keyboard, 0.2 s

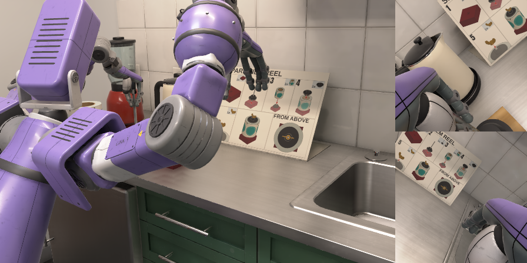R 88 174 889, 0 100 0, 64 0 77, 96, tips 15 -12 123, 21 106 124, 4 106 125, -13 107 122. L -237 308 1402, 0 100 0, -74 0 -67, 0, tips 16 -38 124, 24 -53 126, 6 -53 126, -10 -40 62. Base. Camera 482, -1 29 96, 100 4 0

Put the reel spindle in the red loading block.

L> x1 ring 0 0 -2
